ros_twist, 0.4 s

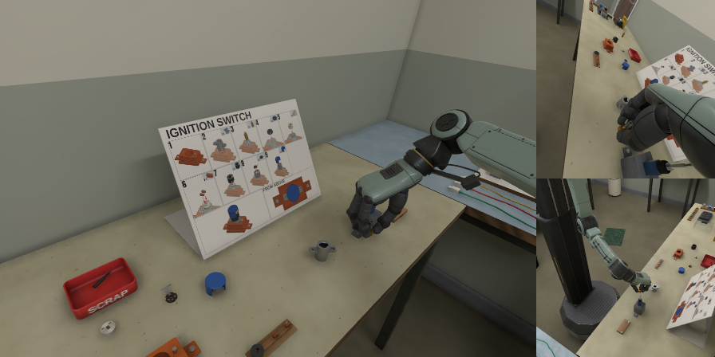R 538 -77 78, 0 0 -100, 56 83 -1, 9, tips 20 43 148, 31 70 150, 8 71 149, -13 51 68. Base. Camera 320 458 508, 63 -58 -52, -65 -76 7

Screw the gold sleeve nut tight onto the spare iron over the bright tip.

twist: {linear: {x: 0.043, y: -0.068, z: 0.187}, angular: {x: 0.00, y: 0.00, z: 0.44}}
gripper: {position: 0.000}
thumb: {thumb_x: 0.000, thumb_y: 0.000, thumb_z: 0.000}
index: {index_x: 0.000, index_y: 0.000, index_z: 0.000}
middle: {middle_x: 0.000, middle_y: 0.000, middle_z: 0.000}
ring: {ring_x: 0.000, ring_y: 0.000, ring_z: 0.000}
cmd_vel: {linear: {x: 0.000, y: 0.000}, angular: {z: 0.000}}
